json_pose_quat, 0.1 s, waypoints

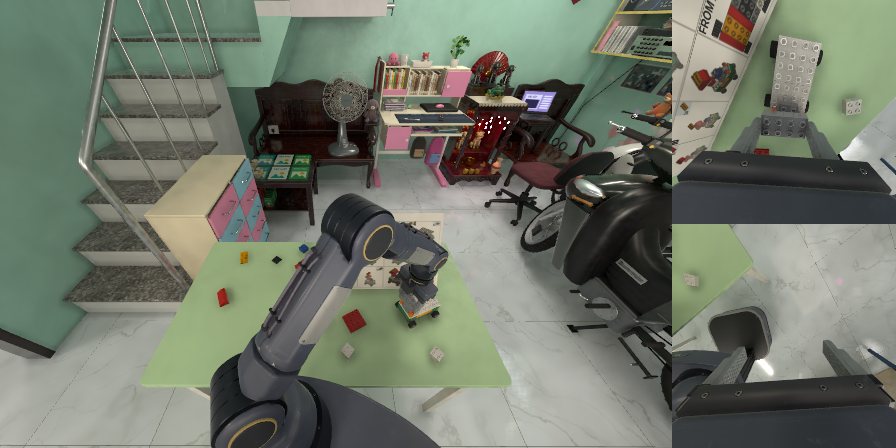R 221 -441 1015, 0 1 -100, -10 -99 -1, 110. L 484 -35 836, -1 0 -100, -64 -77 0, 63. Base. Camera 48 32 1506, 67 30 -68, 40 -91 0
{"right": {"position": [0.221, -0.441, 1.015], "rotation": [0.003, -0.999, 0.052, -0.002], "gripper": 0.110}, "left": {"position": [0.484, -0.035, 0.836], "rotation": [0.000, -0.941, 0.339, 0.005], "gripper": 0.063}, "base": [0.000, 0.000, 0.000]}

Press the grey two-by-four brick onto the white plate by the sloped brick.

{"right": {"position": [0.220, -0.440, 1.015]}, "left": {"position": [0.496, -0.055, 0.823], "rotation": [0.000, -0.926, 0.377, 0.000], "gripper": 0.051}}
